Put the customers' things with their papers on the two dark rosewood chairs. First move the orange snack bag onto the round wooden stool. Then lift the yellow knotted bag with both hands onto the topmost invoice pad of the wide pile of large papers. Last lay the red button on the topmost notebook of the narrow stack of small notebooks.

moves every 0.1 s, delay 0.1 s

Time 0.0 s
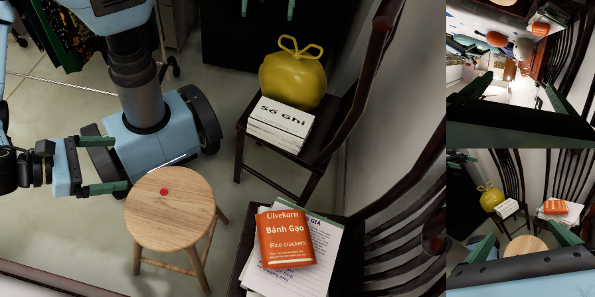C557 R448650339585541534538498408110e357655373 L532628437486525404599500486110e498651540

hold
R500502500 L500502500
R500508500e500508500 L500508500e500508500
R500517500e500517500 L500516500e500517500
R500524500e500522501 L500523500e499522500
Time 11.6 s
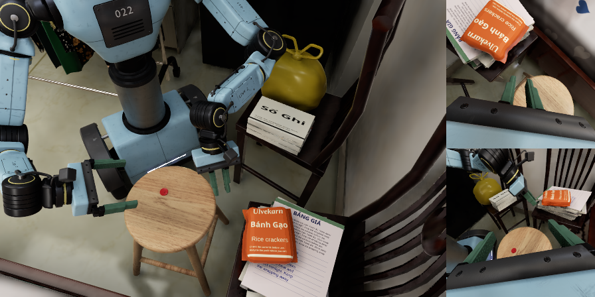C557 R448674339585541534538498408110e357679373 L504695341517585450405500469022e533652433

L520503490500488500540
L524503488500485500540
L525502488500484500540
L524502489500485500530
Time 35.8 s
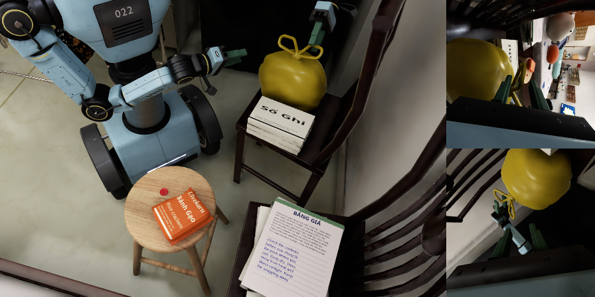C557 R520675456587515548467589533037e404696422 L577674461463550422455416468036e532648539

L498504494
hold
L500500500
L500500500500500500496
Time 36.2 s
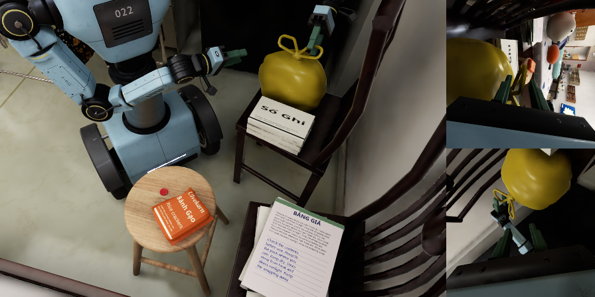C557 R520675456587515548467589533037e404696422 L576676459463550422455416468036e532649539

L500500500
L500500500500500500496
hold
L500500500500500500496
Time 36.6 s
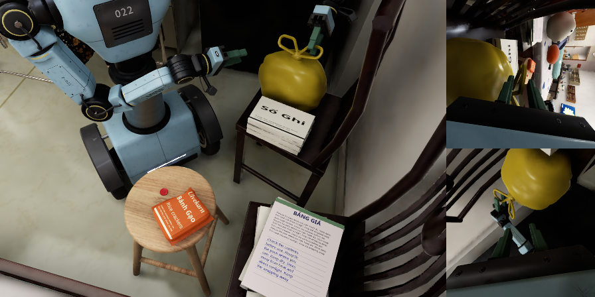C557 R520675456587515548467589533037e404696422 L576676459463550422455416468028e532649539

hold
L500500500500500500496
hold
L500500500500500500496
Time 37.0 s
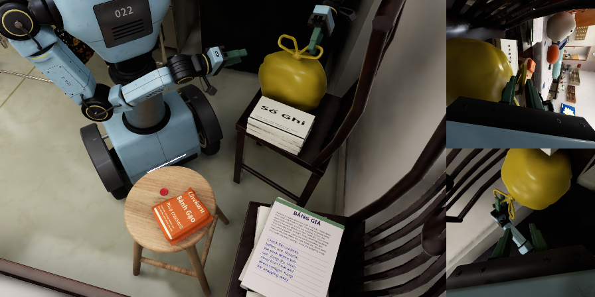C557 R520675456587515548467589533037e404696422 L576676459463550422455416468020e532649539

hold
L500500500500500500496
hold
L500500500500500500497
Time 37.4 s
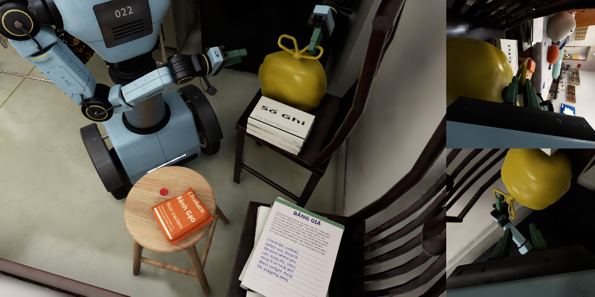C557 R520675456587515548467589533037e404696422 L576676459463550422455416468012e532649539

hold
L500500500500500500497
hold
hold
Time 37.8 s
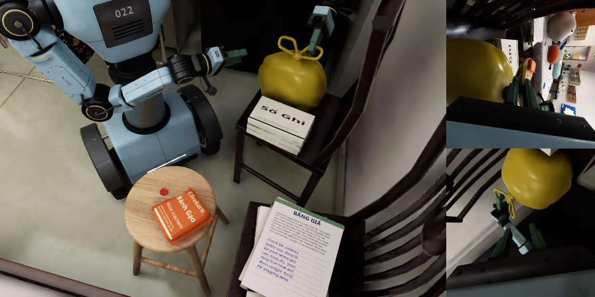C557 R520675456587515548467588533037e404696422 L576676459463550422455417468010e532649539

hold
hold
L500497500
L500496500
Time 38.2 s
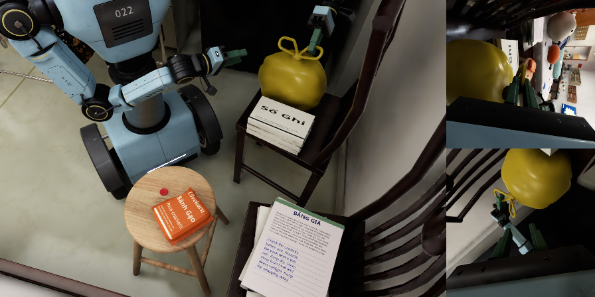C557 R520675456587515548467589533037e404696422 L576676459463550422455417468010e531649539

hold
hold
L500498501
hold
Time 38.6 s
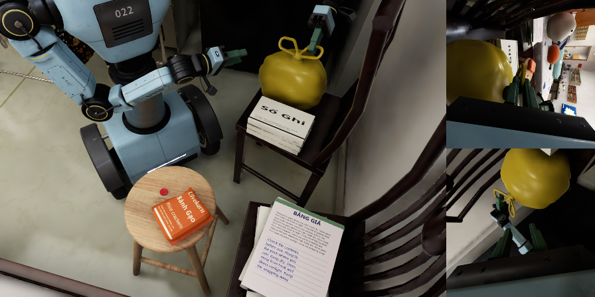C557 R520675456587515548467589533037e404696422 L576676459463550422455417468010e532649539

hold
L498499501500498500500
L496500502500496500500
L494500504500494500500
